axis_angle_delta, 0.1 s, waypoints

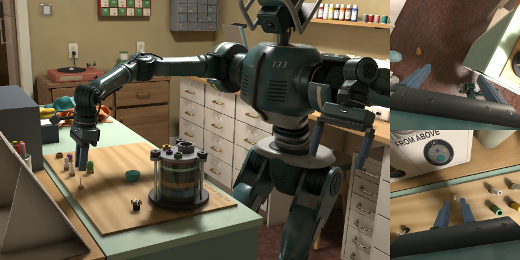R 639 -257 84, 13 -4 -99, -24 -97 1, 26. L 359 407 220, 34 0 -94, 0 -100 0, 110. Base. Camera 1332 928 575, -67 -69 -27, -72 70 2

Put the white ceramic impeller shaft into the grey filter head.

right position: 0.1 0.1 -0.9; rotation: -0.18 -0.02 -0.98 0.4; gripper: 2.2
left position: 0.0 0.0 0.0; rotation: 0.08 1.00 0.01 0.2
base: 0.0 0.0 0.0
